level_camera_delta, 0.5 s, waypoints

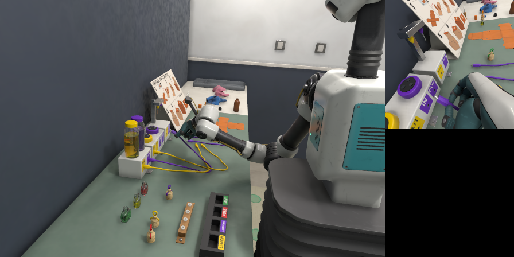R -54 493 1131, -73 69 1, 17 17 97, 0, tips 18 36 106, 19 53 107, 7 45 63, -10 43 56, -22 42 51. Base. Camera 573, 2 37 93, 100 -5 0

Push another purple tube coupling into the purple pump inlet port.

R499510500493496487500t501510494i502491495m500500500r500500500l500500501 B500500500
